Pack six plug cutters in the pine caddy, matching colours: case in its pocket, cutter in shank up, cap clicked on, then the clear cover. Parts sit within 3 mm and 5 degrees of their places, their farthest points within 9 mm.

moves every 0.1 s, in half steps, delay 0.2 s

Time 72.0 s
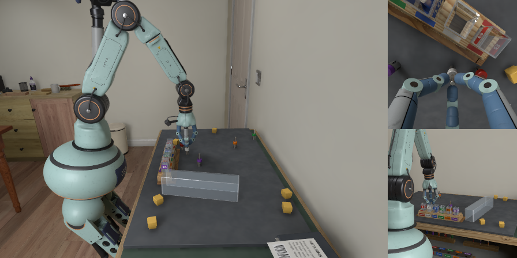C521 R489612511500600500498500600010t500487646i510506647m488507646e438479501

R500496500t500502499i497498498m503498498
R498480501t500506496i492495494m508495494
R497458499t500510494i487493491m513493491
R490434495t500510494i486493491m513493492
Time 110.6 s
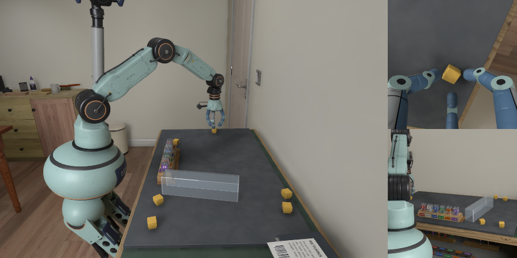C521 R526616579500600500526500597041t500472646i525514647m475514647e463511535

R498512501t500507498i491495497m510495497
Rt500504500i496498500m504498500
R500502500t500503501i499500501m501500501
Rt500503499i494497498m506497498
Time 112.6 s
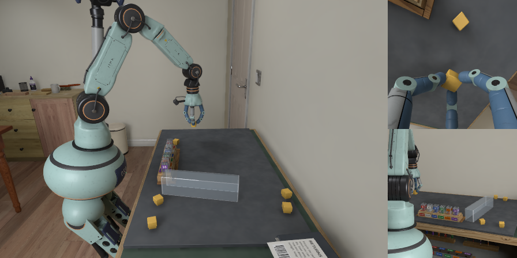C521 R495598543501600501510499600024t500481644i518509645m482509645e437480511

R429498416499492503500
R429500416498492501500
R433502421498492501500
R449510440
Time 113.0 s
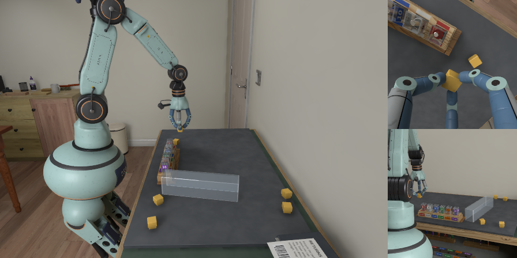C521 R479597524501600501502499600024t500481644i518509645m482509645e423473502

R469516463496498501500
R487512483
hold
hold
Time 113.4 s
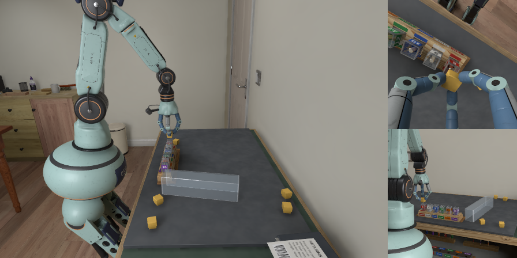C521 R469600513500600500499500600024t500481644i518509645m482509645e414470498

hold
R500504500504498500500
R502508499506496500500
R501510497504498500500i471487481m530487480
R500510500
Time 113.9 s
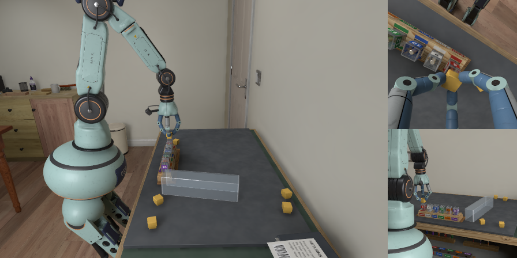C521 R469600512500600501498499600024t500481644i518509645m482509645e415470498

R500510500502500499500
R500510500
R500512500
R500516500
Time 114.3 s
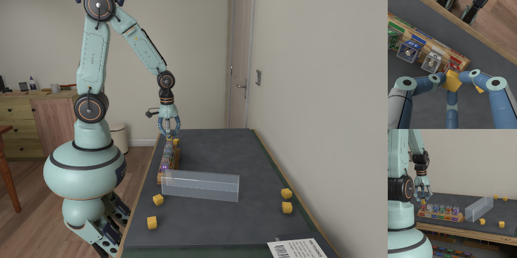C521 R469602512500600504497496600024t500481644i518510645m482510645e417471498

R500518500
R500520500
R500526500
R500530500i472484482m527484481
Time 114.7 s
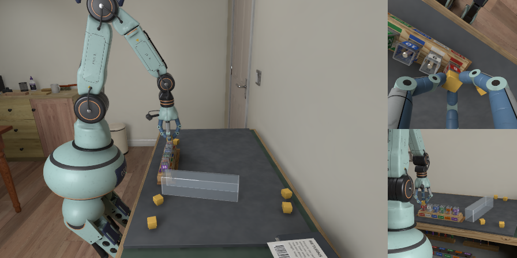C521 R469605512500600504497496600023t500482644i518510645m483510645e419471498

R498530501
R499520503
R499500503i473488484m527488484
R499484503
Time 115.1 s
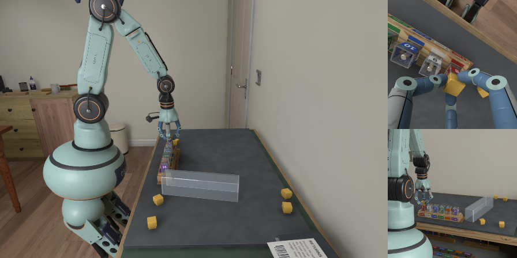C521 R469607512501600504497496600020t500484642i518507643m483507643e421472498

R499484503
hold
Ri472487482m527487482
hold
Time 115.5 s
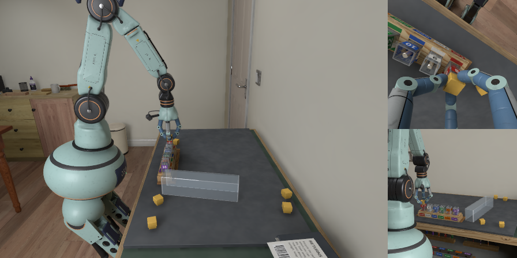C521 R469604512500600504497496600020t500484643i519507644m483507644e419471498

Rt500512494i478490488m521490488
R500506500t500504498i492497497m508496497
R500510500t500499500i501500500m499501500
Rt500497500i502501500m498502500
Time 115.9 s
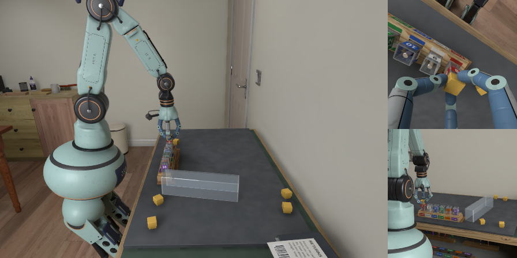C521 R469604512500600504497496600021t500484643i519507644m483507644e418471498

R500500500t500497500i503502500m497502500
R500496500
R500492500
R501476502500504500500
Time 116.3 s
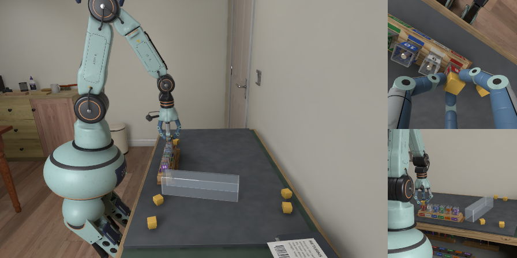C521 R469605512500600504497496600028t500481643i522508645m479509645e419472498

R501456508500508500500
R503448531498514501500
R508452555498520501500t500496501i501502500m498502500
R514470574499526503500t500494502i501503501m498504501
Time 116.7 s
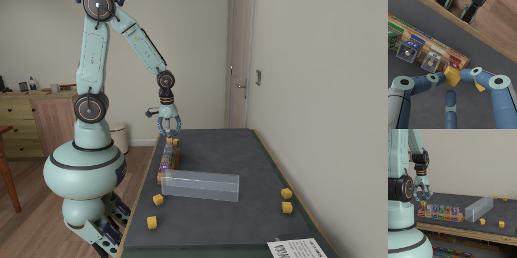C521 R469600513501600504500496600030t500480643i523509645m479509645e414470497

R514492580499532503500t500494502i502504501m498504501
R514516576501534502500t500496502m498503501
R512536570500534500500t500497502
R508562555500532500500t500498501
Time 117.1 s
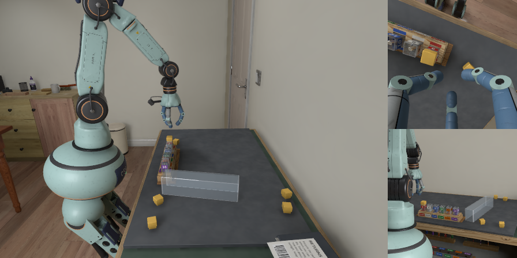C521 R472593527500600501519499598036t500475645i523512646m477512646e415470499

R505578536500528500500
R503572518500522500500i500501501
R501554508500514500500
R501528502502506499500
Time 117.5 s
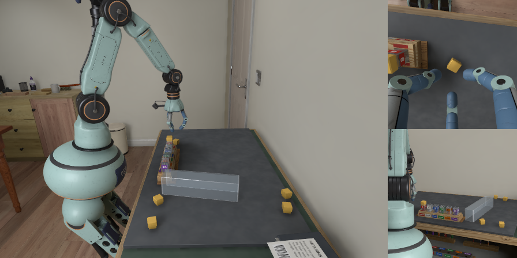C521 R474605539500600500542500591040t500472647i524513646m476514646e428475508

R500508500
hold
R499500498500500500500
R502502499
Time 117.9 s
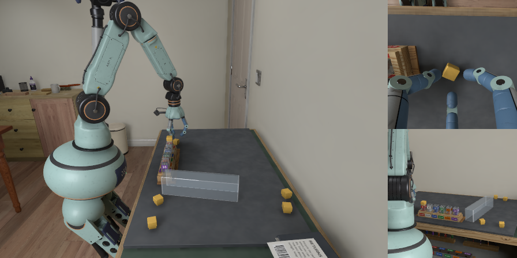C521 R474613540500600500548500588041t500472647i525514647m476514646e433478511

R501510497500492500500
R499520498500486500500
R499528498500490500500
R500530500t500506500i494497499m504498500
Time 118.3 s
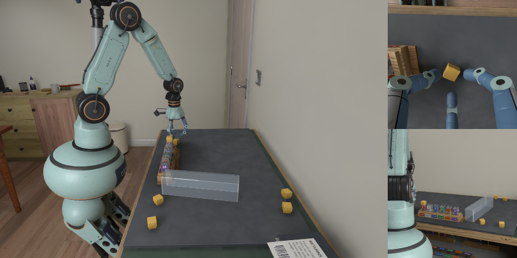C521 R474614540500600500544500590041t500472647i525514647m476514646e435479512

R500524500t500504500i496498499m502499500
R500512500t500510496i486492494m513493495
Rt500505500i496498500m504498500
Ri502501501m498502501
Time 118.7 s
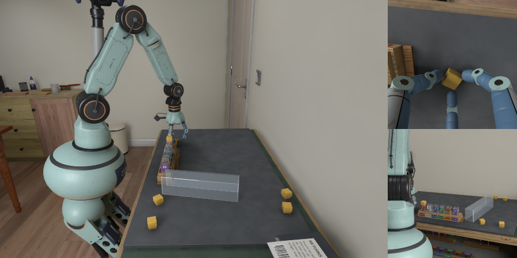C521 R474619540500600500541500591034t500476647i521513646m478513646e438481514

R500500500t500505498i491496496m509496496
Rt500514492i479488487m522488488
Rt500521488i470483480m530483480
R500496500i472485481m528485481
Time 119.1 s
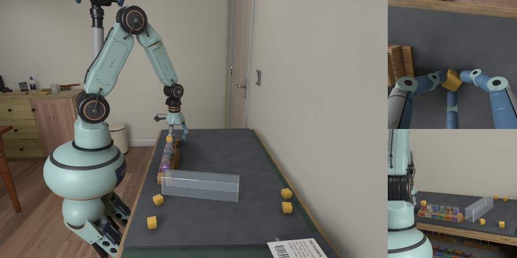C521 R474620540500600500542500591028t500480646i519511646m480512646e439481514

R499478498500496500500t500519490m527486482
R499454496500494500500i472487482
R497430486500488500500
R496416472500482500500m528486482
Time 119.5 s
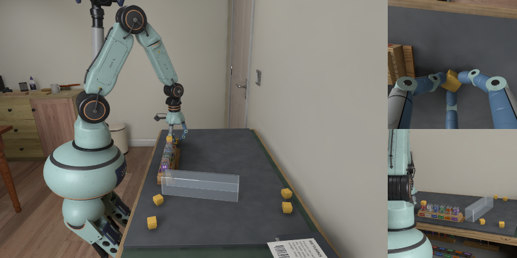C521 R474618540500600500541500591023t500482645i517509644m482509645e437480513

R495420453498478501500
R493430436498474501500
R491446420498472501500
R491460409500472500500
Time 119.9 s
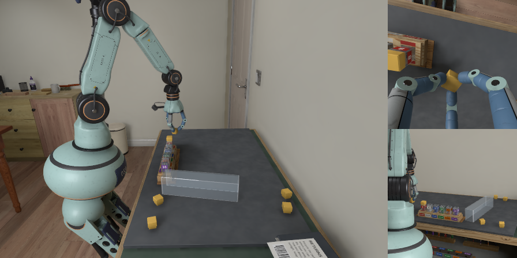C521 R473602534500600500529500596023t500482645i517509644m482509645e423473504

R489478404498474501500
R489490404498478501500
R491506422498484501500
R494520440498488501500i472488482m528487482
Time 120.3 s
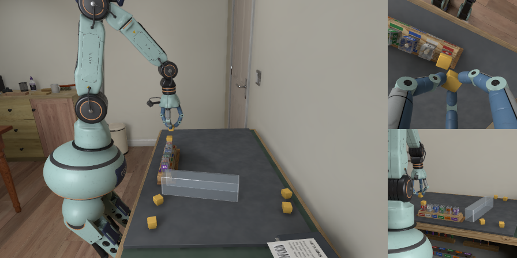C521 R471592515500600501509499600023t500482645i517509644m482509645e410470497

R499534468497492499500
R500540489
R499528498
R500510500
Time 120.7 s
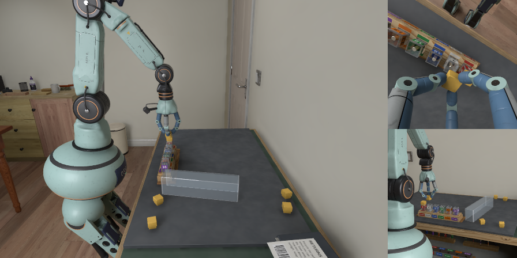C521 R469596502500600501499499600023t500482645i517509644m482510645e410469496

hold
hold
R500504500503498501500
R499508498504494500500i471489482m529488482
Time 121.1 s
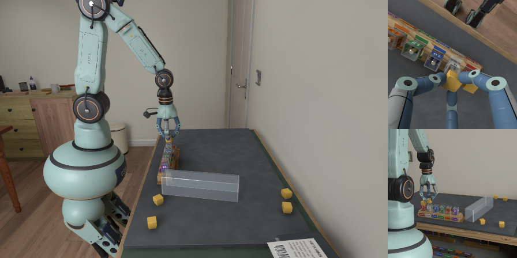C521 R469600502500600500499500600023t500482645i517509644m482510645e413470496

R501510497
R500510500
R498510501
R500510500
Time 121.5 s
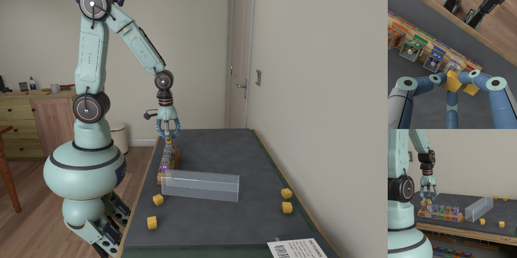C521 R469601502500600502496498600023t500482644i517510645m482510645e414470496

R500512500
R500514500
R500518500
R500520500
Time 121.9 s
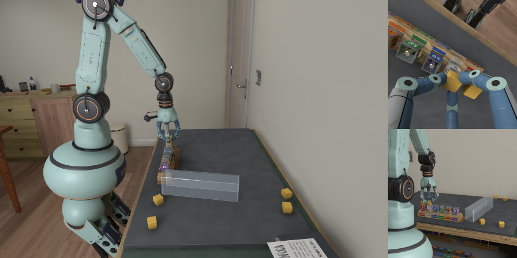C521 R469603502500600502496498600023t500483644i517510645m482510645e417471496

R500524500
R500530500i474485483m527485483
hold
R499520503
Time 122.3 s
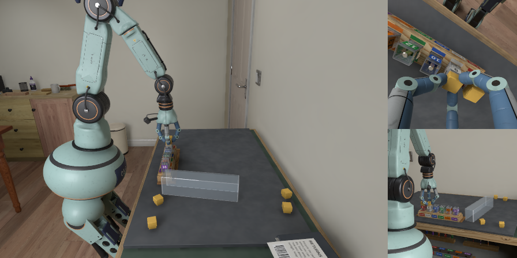C521 R469605502501600503496497600022t500484643i517510644m482510644e419472497

R500502504
R500488504
R501488502
hold
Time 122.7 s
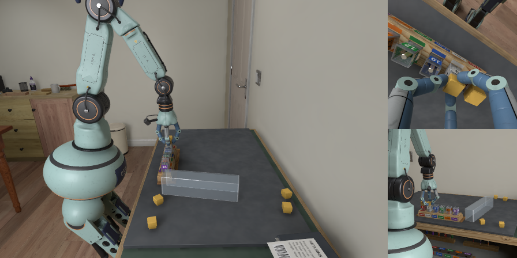C521 R469606502500600502496498600020t500485643i517507643m481507644e419472497

hold
hold
R501504502t500508496i486493493m515493493
R500508500t500499500i499500500m501500500
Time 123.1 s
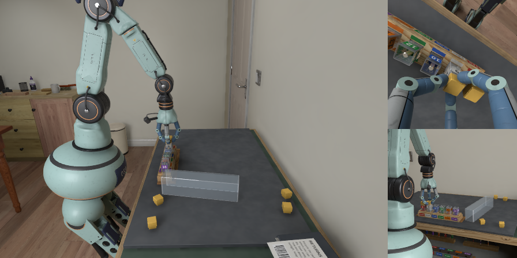C521 R469605502500600502496498600020t500485643i517508644m481507644e418471497

R500504500t500498500i502501500m498501500
R500498500t500496500i503502500m497502500
R500496500
R500490500
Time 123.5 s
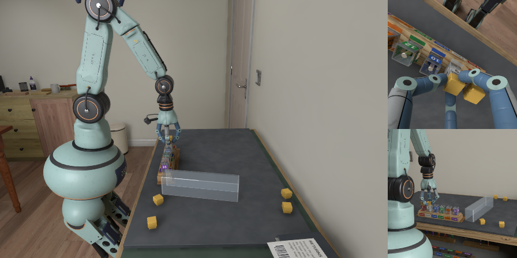C521 R469605502500600502496498600025t500483643i519509645m479508645e419471497

R500470500
R500448500
R498436501t500498501i501501500m500501500
R498440501t500495502i502502501m499503501
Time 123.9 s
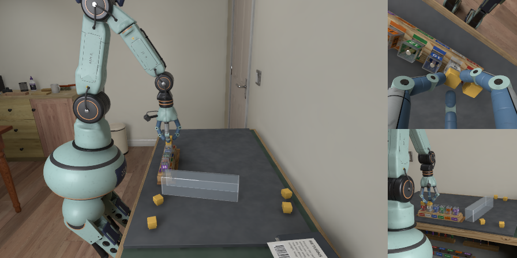C521 R469601502500600502496498600029t500480643i521510645m478509645e416471496

R500464500t500494502i503503501m498504501
Rt500494502i503503501
Ri502503501
Rm499501501
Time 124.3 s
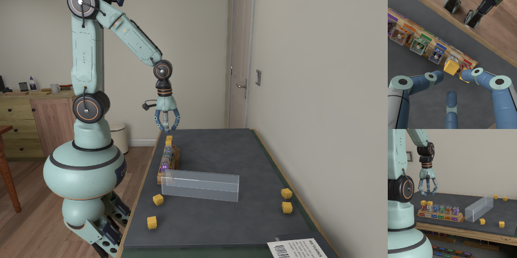C521 R469590502500600502496498600036t500475645i523512645m477512646e405469496

Rt500499501m499501501
B500497500
B500492500
B501486500
B501481500
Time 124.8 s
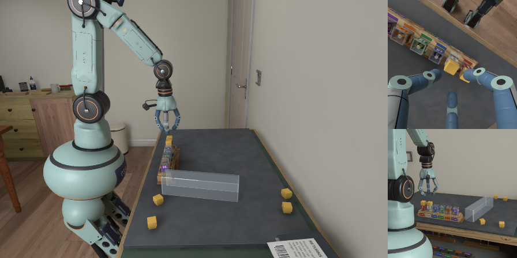C521 R469591502500600502496498600041t500472647i524514646m475514647e405469495

B501477500
B501473500
B502469500
B502466500
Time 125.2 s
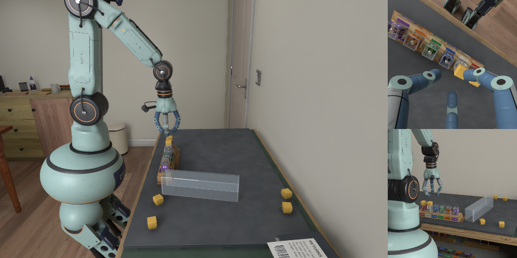C521 R469591492500600502496498600041t500472647i524514646m475514647e405469485

B502465500
B502465500
B502464499
B501465499
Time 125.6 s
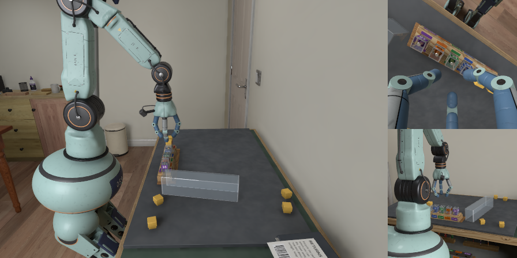C521 R470591478500600502496498600041t500472647i524514646m475514647e406469469

B501467500
B502470500
B502473500
B501478500
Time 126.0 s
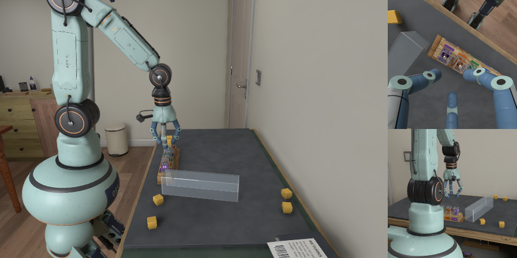C521 R471591464500600502496498600041t500472647i524514646m475514647e407469458

B501482500
B501488500
B500493500
hold
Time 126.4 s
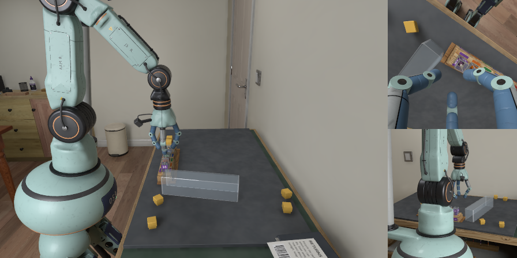C521 R471591454500600502496498600041t500472647i524514646m475514647e408469448

hold
hold
hold
hold
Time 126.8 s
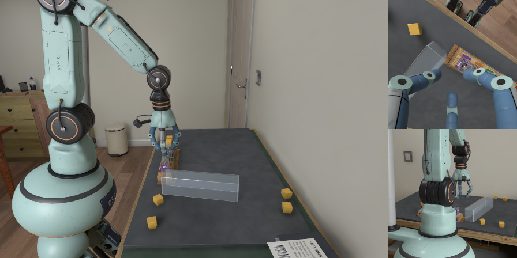C521 R471591452500600502496498600041t500472647i524514646m475514647e408469446

hold
hold
R522494496
R548488490499498498500
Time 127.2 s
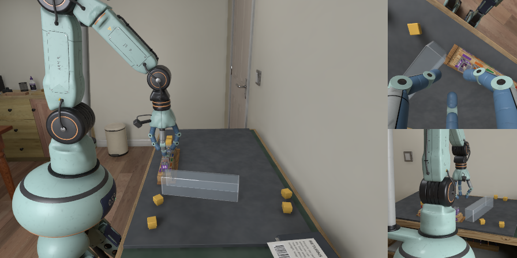C521 R471591452500600502496498600041t500472647i524514646m475514647e408469446

R575492484499496498500
R593498479497496499500
R601500478497496497500
R603500478498494494500
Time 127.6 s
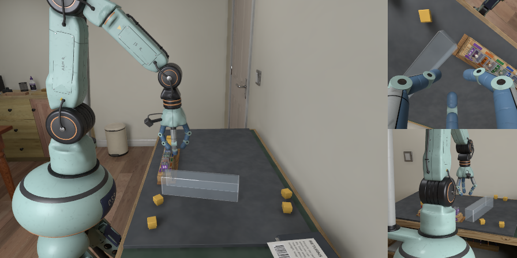C521 R484589450501600502494498600041t500472647i524514646m475514647e414470446

R603502478498494494500
R601504478496494495500
R601506478496492495500
R601506478496492495500
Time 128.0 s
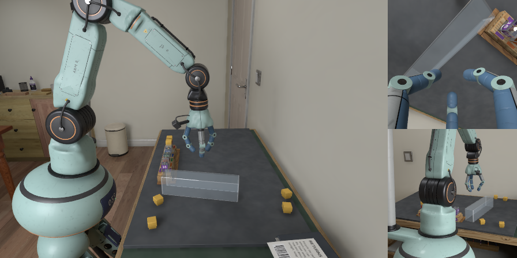C521 R506589445503600500490500600041t500472647i524514646m475514647e432475446

R602508480496492495500
R602510480495492493500
R601514478495492493500
R603516478496492495500
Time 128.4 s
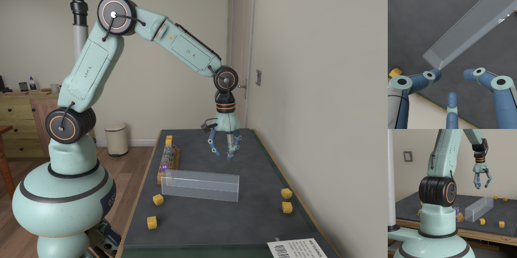C521 R528591440505600498484503599041t500472647i524514646m475514647e448483445

R603520478498492494500
R599522479498492494500
R597528480496494495500
R593538481496494495500
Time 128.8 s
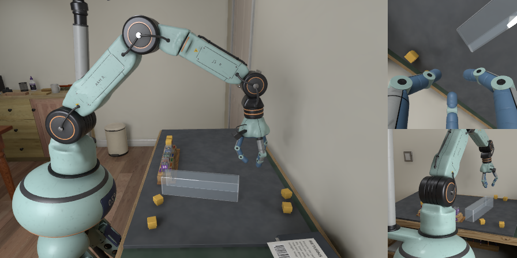C521 R551595435508600496478506597041t500472647i524514646m475514647e464496443

R588552483498494494500
R573562485498496494500
R548560490
R524550495499498496500
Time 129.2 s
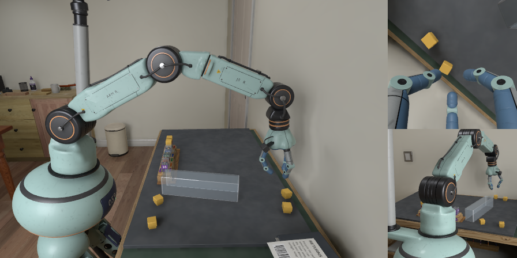C521 R570604431510599494474508596041t500472647i524514646m475514647e479516441

R508530499
hold
hold
R500500500
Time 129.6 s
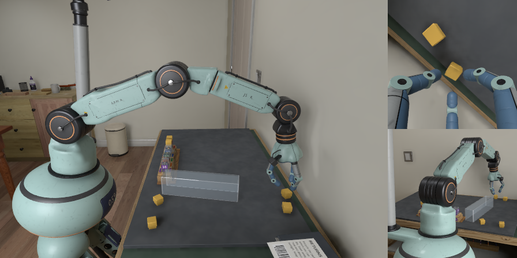C521 R575613430512599494473509596041t500472647i524514646m475514647e484527440

R500502500
R499510498
R501520497498500501500
R501528497
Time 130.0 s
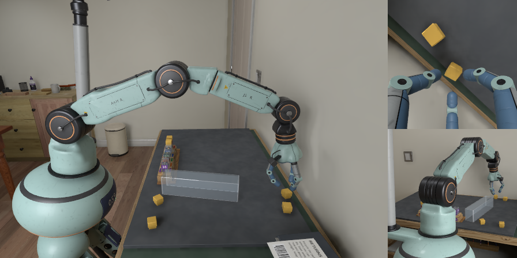C521 R575614429512599494473510596041t500472647i524514646m475514647e484527440

R500532500t500506500i496497501m506497500
R500522500t500503499i498499499m503498499
R500512500t500511496i487493495m514492494
Rt500505500i496498500m505498500
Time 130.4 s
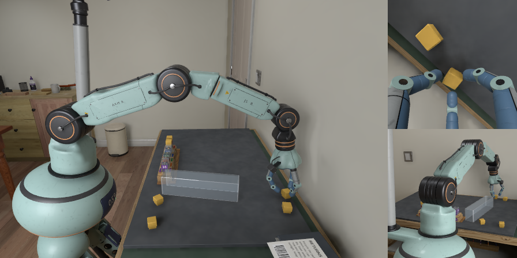C521 R575620429512599493473510596036t500475647i523513647m477513647e485530440

Rt500502501i503502501m498502501
Rt500504498i492496496m509496496
Rt500514492i479488488m522488487
Rt500515492i478487488
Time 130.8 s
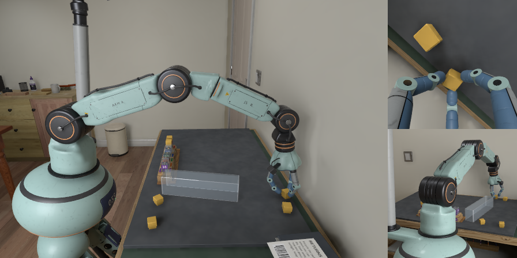C521 R575620429512599493473510596029t500479646i521512646m480511646e485530440

R500496500t500513494i481490490m519490490
R495474504i480490490
R485450510500502500500t500513493i480490489m520490489
R460436524t500514493m521490488
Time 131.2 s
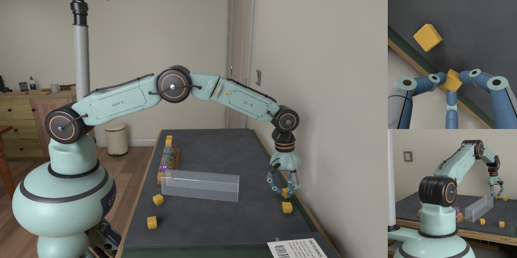C521 R575620429512599493473510596024t500481644i519509645m482509645e485530440

R435436538500504500500i479490488m521489488
R419444546500506500500t500515492i477488486m523488486
R411456552501506502500t500518491i474487484m525487484
R409470554501506502500t500519490i473486483m527486483
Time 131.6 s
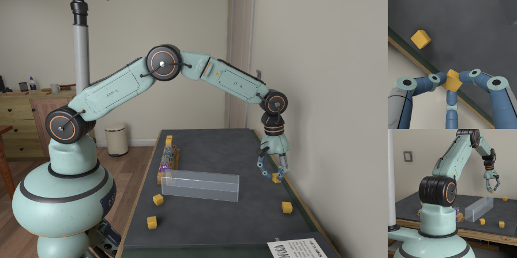C521 R565607435513599492476510596024t500482644i518510645m482509645e478515443

R408476555501506502500
R404480556501506502500t500518490
R404484556501508502500
R404488556501510502500
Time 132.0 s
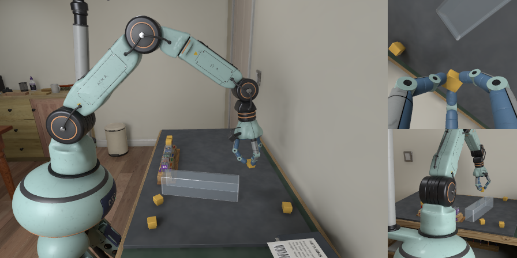C521 R545600447512599492480510597023t500482644i518509645m482509645e463496448

R406490556501510502500
R405490558501508502500
R406492557501508502500
R404494556501508504500
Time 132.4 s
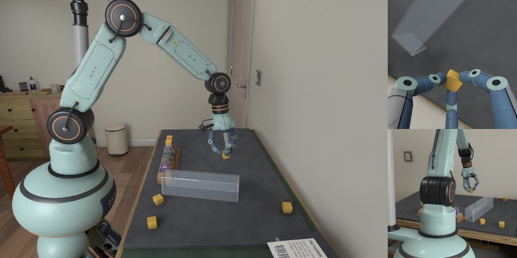C521 R524597459512599491487510599023t500482644i518509645m482509645e449484452

R404496556501508504500
R404498556501508502500
R405498558501508502500
R405498558501506502500
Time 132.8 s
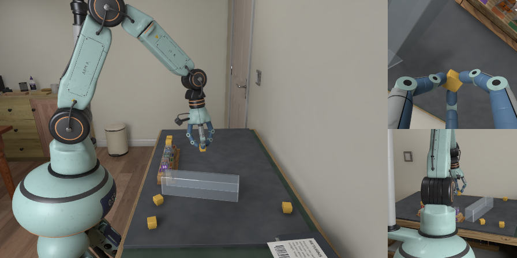C521 R503596472511599491493510599023t500482644i518509645m482509645e436477454

R406500557501504502500
R406504557501504502500
R409508554501506502500
R432518541
